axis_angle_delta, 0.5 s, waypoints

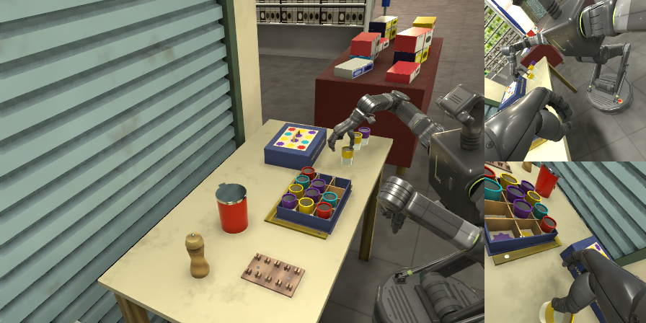R 411 -325 120, 1 0 -100, 100 5 1, 65, tips 15 7 125, 24 87 125, 6 87 125, -10 40 66, -22 39 60. L 402 297 192, 0 0 -100, 47 88 0, 10, tips 14 -35 124, 24 -59 125, 6 -59 125, -10 -40 66, -22 -39 60. Base. Camera 814 1123 970, 4 -85 -52, -100 1 -8

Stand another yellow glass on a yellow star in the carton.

right position: -11.6 -17.1 -0.6; rotation: 0.01 0.08 -1.00 9.7; gripper: 6.8; thumb: 0.0 -0.1 0.0; index: 0.0 0.0 0.0; middle: 0.0 0.1 0.0; ring: 0.0 0.0 -0.1; little: 0.0 0.0 0.0
left position: -0.1 0.0 0.0; rotation: 0.72 -0.66 -0.20 0.1; gripper: 1.0; thumb: 0.0 0.0 0.0; index: 0.0 0.0 0.0; ring: 0.0 0.0 0.0; little: 0.0 0.0 0.0
